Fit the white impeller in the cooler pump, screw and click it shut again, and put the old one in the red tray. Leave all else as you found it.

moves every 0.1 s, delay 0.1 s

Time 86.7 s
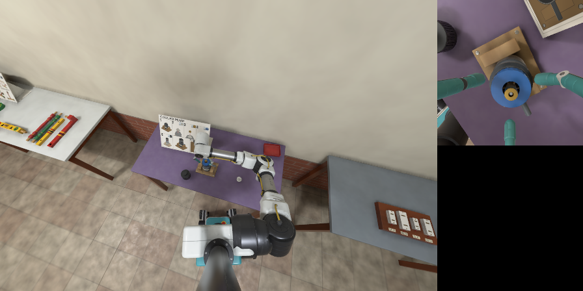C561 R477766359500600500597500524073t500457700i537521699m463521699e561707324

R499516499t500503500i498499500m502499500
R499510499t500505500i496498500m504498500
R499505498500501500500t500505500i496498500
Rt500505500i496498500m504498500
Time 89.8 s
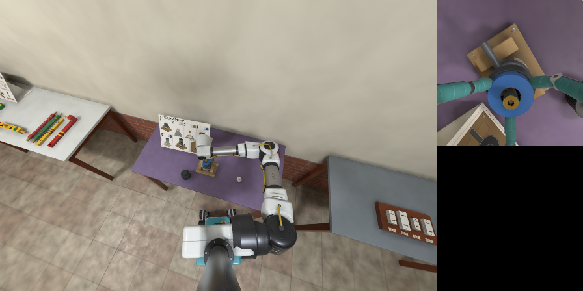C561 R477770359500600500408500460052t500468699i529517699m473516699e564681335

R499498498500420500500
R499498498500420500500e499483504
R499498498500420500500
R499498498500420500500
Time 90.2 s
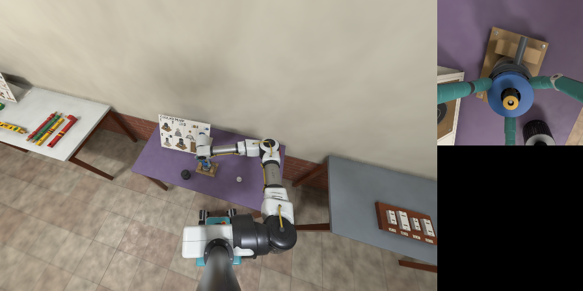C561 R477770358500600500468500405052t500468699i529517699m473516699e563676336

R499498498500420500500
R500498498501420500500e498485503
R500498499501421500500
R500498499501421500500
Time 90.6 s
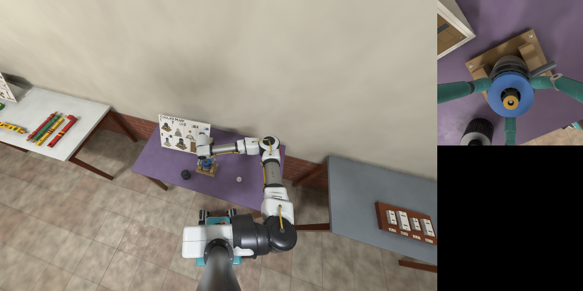C561 R477770358500600500549500413052t500468699i529517699m473516699e563672337

R500498499500424500500
R500498499500443500500
R500499499500466500500t500527492i466477486m533480487
hold
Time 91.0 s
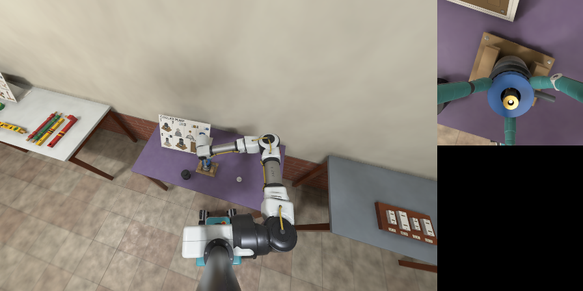C561 R477770358500600500595500468052t500468699i529517699m473516699e562669337

hold
hold
hold
R499499499500501500500t500521495i474482492m526486492
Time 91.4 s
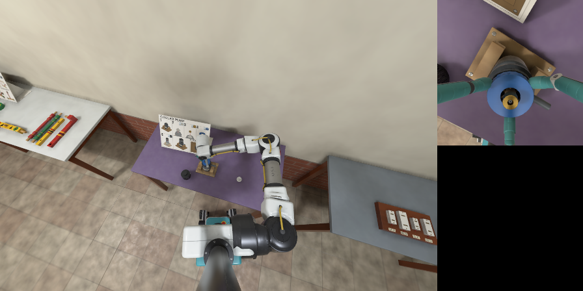C561 R477770358500600500597500475052t500468699i529516699m472515699e562669337

R499499499500502500500t500507499i491494498m509495498
R499499499500503500500t500499500i501500500m499500500
R499499499500507500500t500499500i501501500m499500500
R499499499500525500500t500498500i501501500m499500500e500502500
R499499499500546500500t500498500i501501500m498501500
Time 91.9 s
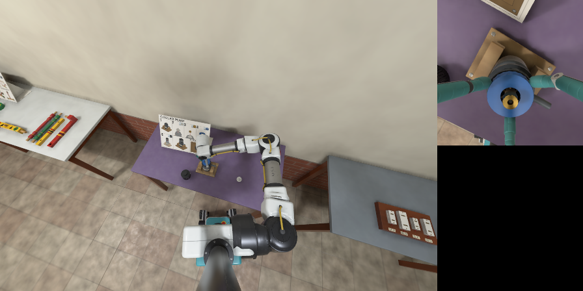C561 R477770358500600500596500471056t500466699i531517699m471517699e562669337

R499499499500564500500t500495500i504503500m494503500
R499499499500572500500t500495500m494504500
R499499499500576500500m496503500e502511498
R499499499500577499500m499501500
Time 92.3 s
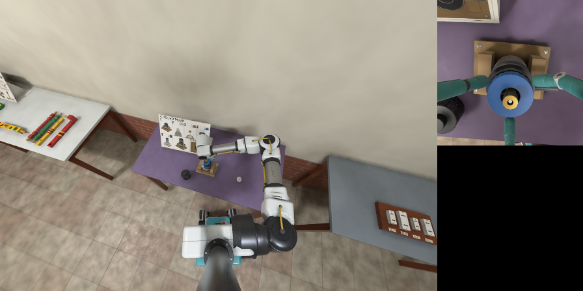C561 R477770358499600500561500420067t500460699i534520699m465520699e563672337

R499499499500578499500
R499499499500578499500
R499499499500578500500e503513497
R499499499500578500500
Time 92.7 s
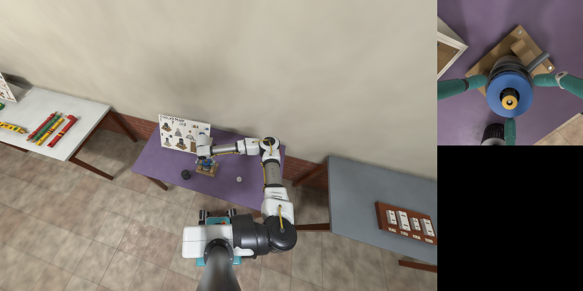C561 R477770359500600500484500401068t500460699i535520699m465520699e564676336

R499499499500577500500
R499499499500577500500
R500499499500577500500
R500499499500578500500e503516495
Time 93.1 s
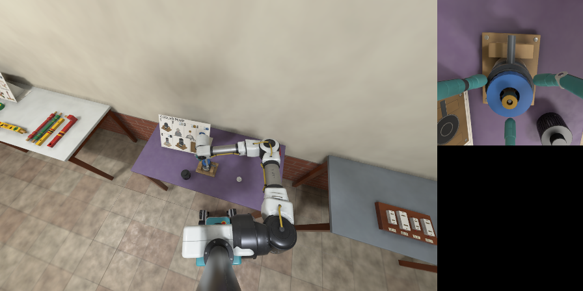C561 R477770358500600500417500444068t500460699i535520699m465520699e565681335

R500499499500578500500
R499499500500578500500t500502500i498499500m502499500
R499500499500578500500t500504500i496498500m504498500e500516495
R499499499500574500500t500504500
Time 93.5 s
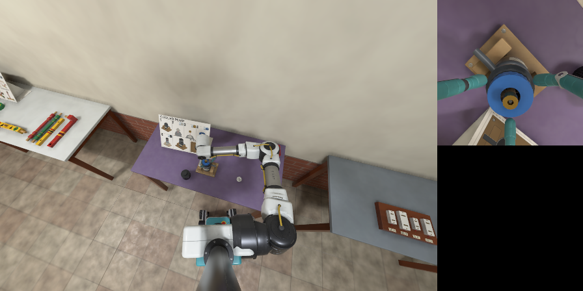C561 R477770359499600500402499521066t500461699i534520699m466520699e565686333

R499499499500554500500t500504500i496497500m504497500
R499499499500528500500t500504500i496497500m504497500
R499499499500492500500t500504500i496497500m504497500
R499499499500462500500t500499500i500501500m504498500
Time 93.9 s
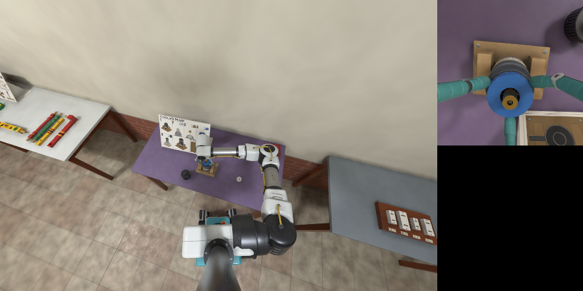C561 R477770359500600500427500568056t500465699i530517700m470517699e565688332

R499499499500442500500t500505499i492496498m507496498
R499499499500433499500t500516496i479487494m521489494
R499498499500430500500t500527493i467480488m533482488e499482506
R499498499500429500500t500527492i465479487m535481487
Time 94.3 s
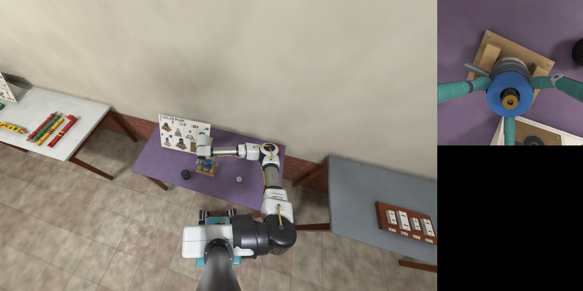C561 R477770359500600500402500520053t500467698i528517699m472515699e565684334

R499498499500428500500
R499498498501428500500t500526493i466478487
R499497498501428500500e497483505
R499497498501428500500m535482487
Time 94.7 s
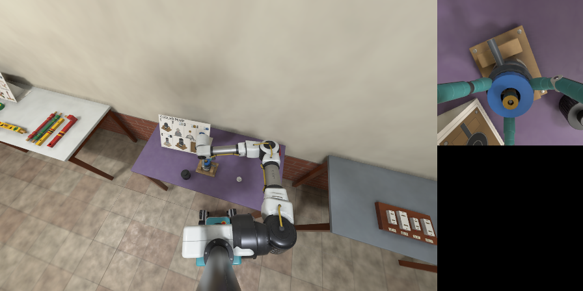C561 R477770358500600500415500448052t500468698i527518699m472515699e564680335

R499498499500428500500
R499498499500428500500
R499498499500428500500
R499498499501428500500e499485503
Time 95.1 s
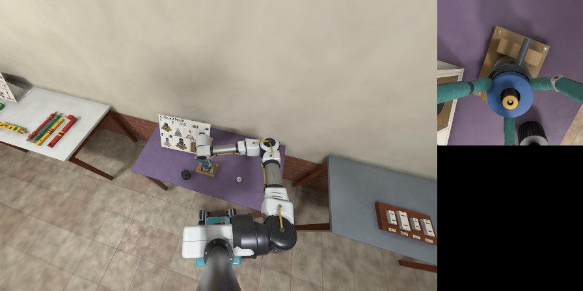C561 R477770358500600499473499404052t500468698i527518699m472515699e564675336

R499498499501428500500
R499497498501428500500
R499498499500428500500
R499498499500428500500
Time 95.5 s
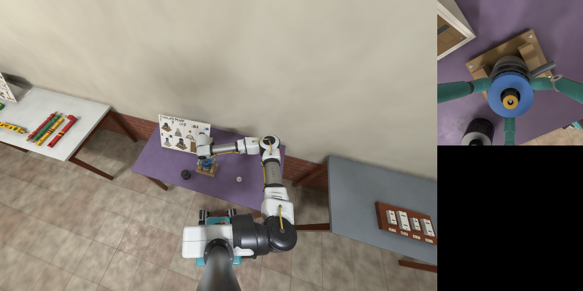C561 R477770358500600500546500411052t500468698i528518699m472515699e563671337

R499498499500428500500
R500498499501431500500e498488502
R500498499501449500500
R500498499500469500500
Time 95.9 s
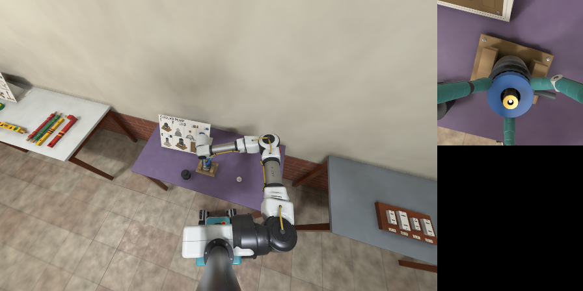C561 R477770358500600500594500466052t500468698i528518699m472515699e562668338

hold
hold
Ri467477487m536483487
hold
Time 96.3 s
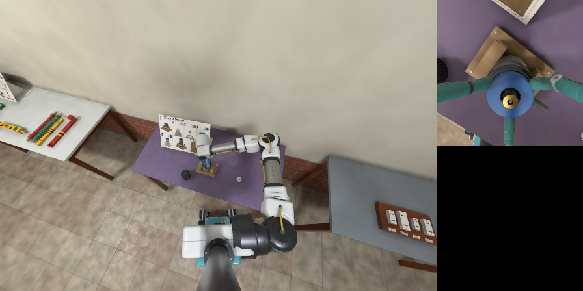C561 R477770358500600500599500484052t500468698i528518699m472515699e562668338

Rt500519495i474482491m527487491
R499498499500501500500t500507499i491494498m509495498
R499498499500502500500t500499500i500501500m499500500
R499498499500503500500t500499500i501501500m499500500
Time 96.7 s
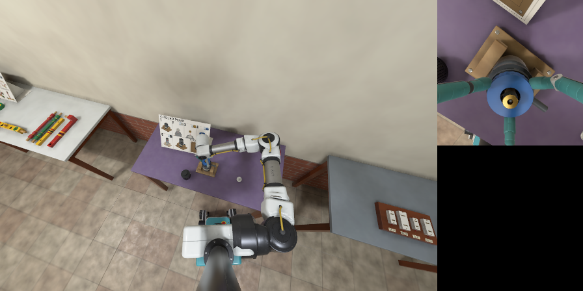C561 R477769358500600500599500483054t500467698i529518699m471516699e562667338

R499499499500507500500t500499500i501501500m498501500
R499499499500526500500t500498500i501501500m498501500
R499499499500548500500t500495500i504503500m495503500
R500499499500566500500t500494500i504502500
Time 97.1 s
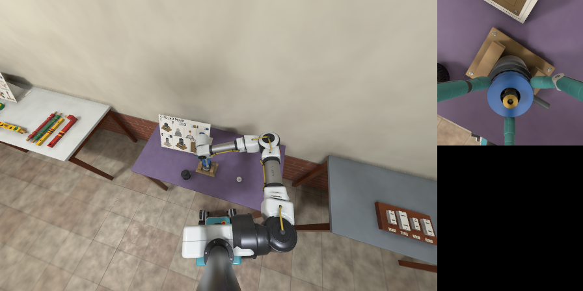C561 R477769358500600499593500464060t500463698i531519699m468518699e562669338

R499499499501574500500t500497501e504511498
R499499499500578500500t500499501i502500500
R499499498500579500500
R499499499500579500500
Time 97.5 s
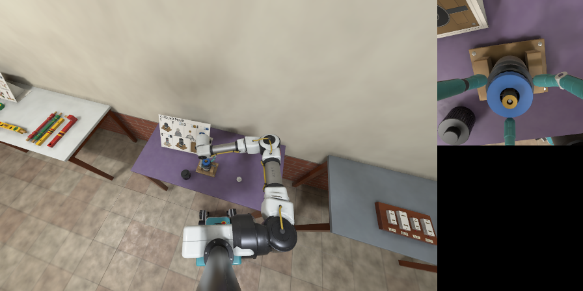C561 R477769359500600500540500408067t500460699i534520699m465520699e563672337

R499499499500579499500e502512497
R499500499500579500500
R499499499500580499500
R499500499500580500500e501514497
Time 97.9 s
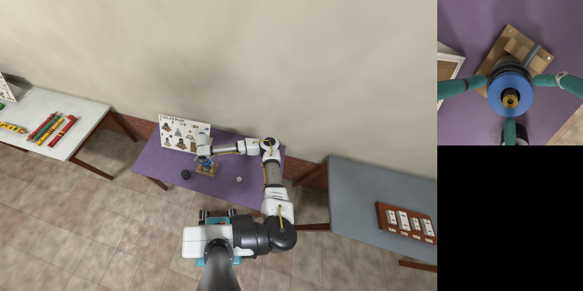C561 R477769359500600500459500409067t500460699i535520699m465520699e564676336

R499499499500580500500
R499499499500580500500
R499499499500580500500
R500499499500580500500e502516495
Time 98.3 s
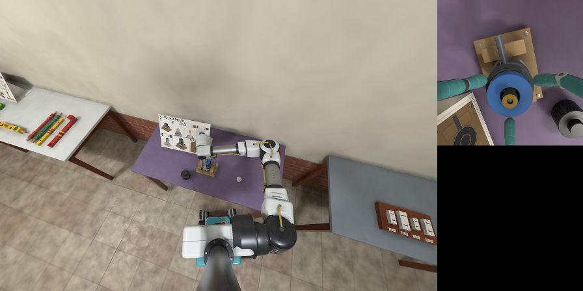C561 R477769359500600500405500469067t500460699i535520699m465520699e565681335

R499499499500579500500t500503500i498499500m502499500
R499499499500579500500t500505500i496497500m504498500
R499499499500575500500t500505500
R499499499500556500500t500505500i496498500m504498500
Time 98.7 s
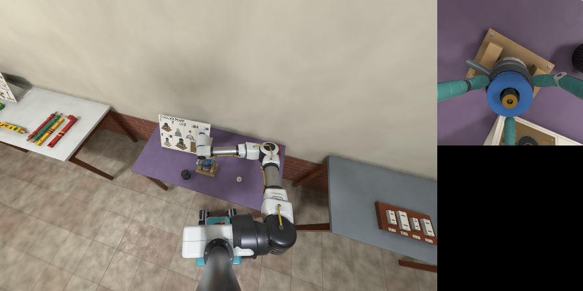C561 R477769359500600500413500549060t500464699i532518699m468518699e565687333

R500499499500529500500t500505500i496498500m504498500
R499499499500493500500t500499500i496498500m504498500e500496502
R499499499500463500500t500501500i499500500m501499500
R499498499500442500500t500512497i487492497m513492497
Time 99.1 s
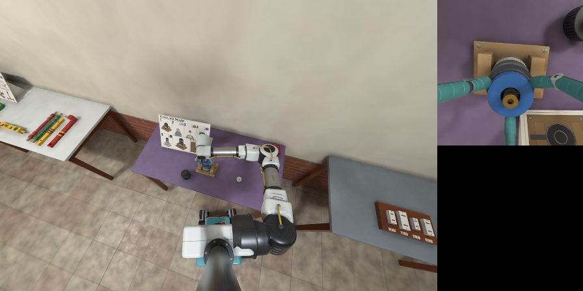C561 R477769359500600500420500559056t500465700i529518700m470516699e565687333

R499498499500433500500t500524494i475484492m526486492
R499497499500429500500t500530491i466478487m536481487e499481506
R499496499500429500500
R498496499501428500500m534480487
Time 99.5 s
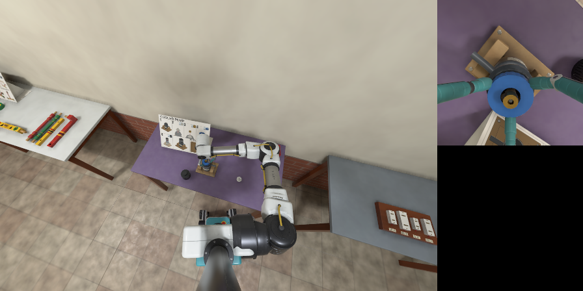C561 R477769358500600500400500492052t500468699i528517699m472517699e565682334

R498496499501428500500t500527492m534479487
R498496498501428500500
R499496498500428500500e498483504
R499496499500428499500
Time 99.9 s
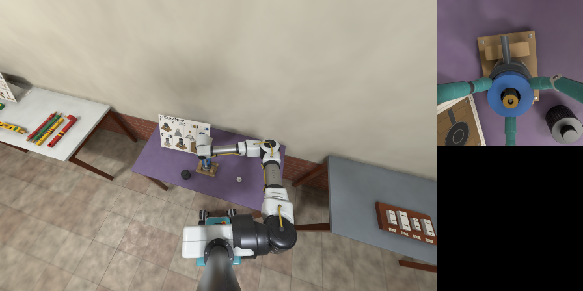C561 R477769358499600500432499426052t500468699i528516699m472516699e564678335

R499496499500428500500
R499496498501428500500
R499496498501428500500
R499496498501428500500e498486503
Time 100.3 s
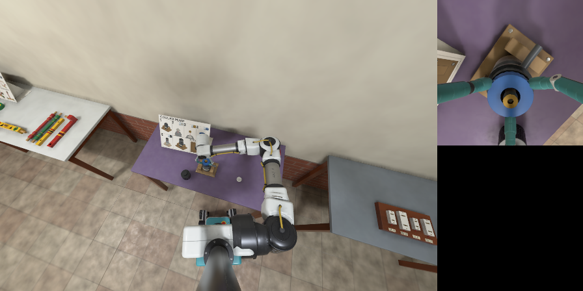C561 R477769358500600500501500400052t500468699i528516699m472516699e564674336

R499496498501428500500e498486503
R499496499500428500500e497486503
R499497499500428500500e499487502
R499497499500428500500
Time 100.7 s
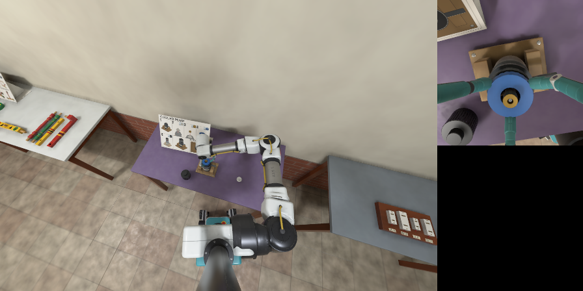C561 R477769358500600500569500428052t500468699i528517699m472517699e563670337

R499497498500431500500
R500498498500449500500
R500499499500469500500
hold
